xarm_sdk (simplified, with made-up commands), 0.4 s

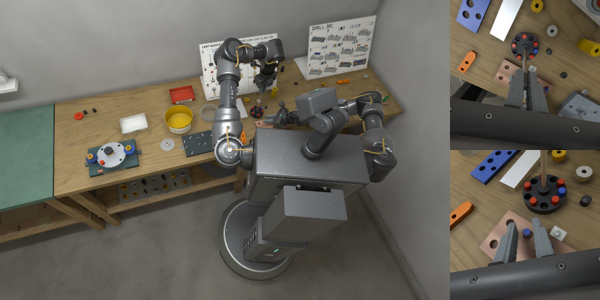R 508 52 47, 32 69 -64, 91 -42 0, 23. L 579 104 196, 0 0 -100, 62 -79 0, 7. Base. Camera -361 281 1244, 48 -1 -88, 7 -100 4
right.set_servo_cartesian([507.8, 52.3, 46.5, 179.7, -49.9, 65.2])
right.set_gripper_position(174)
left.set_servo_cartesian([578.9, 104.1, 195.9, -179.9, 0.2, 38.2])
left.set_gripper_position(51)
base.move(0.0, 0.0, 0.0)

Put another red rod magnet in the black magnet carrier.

right.set_servo_cartesian([507.3, 52.0, 39.8, 179.7, -49.9, 65.3])
right.set_gripper_position(151)
left.set_servo_cartesian([578.6, 103.5, 197.0, -179.9, 0.1, 38.2])
left.set_gripper_position(1)
